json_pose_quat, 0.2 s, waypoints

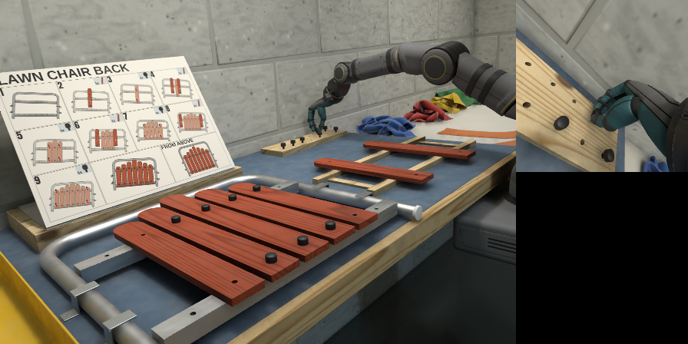R 719 -45 33, 10 -1 -99, 99 -7 10, 9, tips 13 29 104, 19 51 105, 5 50 105. Base. Camera -167 1004 289, 73 -63 -27, -67 -73 -10
{"arm": {"position": [0.719, -0.045, 0.033], "rotation": [0.040, 0.732, 0.680, 0.034], "gripper": 0.009, "thumb": [0.013, 0.029, 0.104], "index": [0.019, 0.051, 0.105], "middle": [0.005, 0.050, 0.105]}, "base": [0.000, 0.000, 0.000]}

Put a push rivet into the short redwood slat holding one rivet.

{"arm": {"position": [0.720, -0.045, 0.033], "gripper": 0.000, "thumb": [0.014, 0.038, 0.101], "index": [0.019, 0.046, 0.104], "middle": [0.005, 0.046, 0.103]}}
